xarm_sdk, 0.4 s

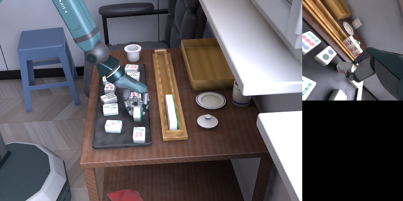R 685 -73 57, 5 -22 -97, 99 17 1, 11, tips 15 29 124, 15 66 125, 7 44 66. Camera 930 -972 779, -17 79 -59, 98 19 -3
arm.set_servo_cartesian([685.3, -72.9, 56.8, 179.6, 13.1, 99.7])
arm.set_gripper_position(97)
arm.move_thumb(15.1, 29.1, 124.3)
arm.move_index(14.8, 66.3, 125.1)
arm.move_middle(6.6, 43.9, 66.0)

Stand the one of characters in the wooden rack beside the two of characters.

arm.set_servo_cartesian([685.3, -61.5, 51.1, 180.3, 37.7, 125.4])
arm.set_gripper_position(0)
arm.move_thumb(15.3, 34.4, 123.3)
arm.move_index(15.5, 61.7, 123.7)
arm.move_middle(6.6, 43.9, 65.9)
